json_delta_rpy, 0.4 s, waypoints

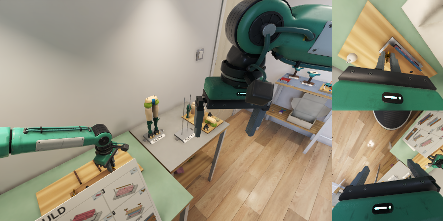R 401 -140 1247, 0 0 -100, 0 100 0, 110. L 596 247 845, 0 0 -100, -96 27 0, 15. Base. Camera 144 -2 1481, 82 -2 -57, -3 -100 0

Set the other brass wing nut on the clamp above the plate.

{"right": {"position": {"x": 0.0, "y": -0.1, "z": 0.0}}, "left": {"position": {"x": 0.1, "y": 0.3, "z": -3.6}, "grip": 0.07}}
